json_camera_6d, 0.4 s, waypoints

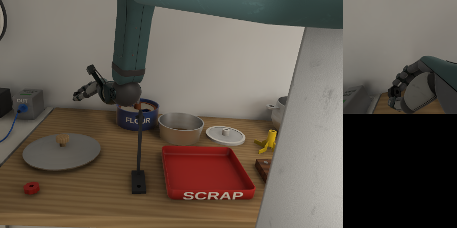R -284 -59 885, -89 29 34, 20 -44 88, 22, tips 14 27 124, 24 64 125, 6 65 125. Camera 384, 9 -93 -37
{"arm": {"position": [-0.284, -0.059, 0.885], "rotation": [-0.401, -0.853, -0.333, 0.198, -0.436, 0.878], "gripper": 0.022, "thumb": [0.014, 0.027, 0.124], "index": [0.024, 0.064, 0.125], "middle": [0.006, 0.065, 0.125]}}

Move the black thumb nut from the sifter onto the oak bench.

{"arm": {"position": [-0.312, -0.015, 0.904], "rotation": [-0.200, -0.930, -0.308, 0.227, -0.350, 0.909], "gripper": 0.008, "thumb": [0.015, 0.038, 0.122], "index": [0.023, 0.060, 0.124], "middle": [0.006, 0.059, 0.123]}}
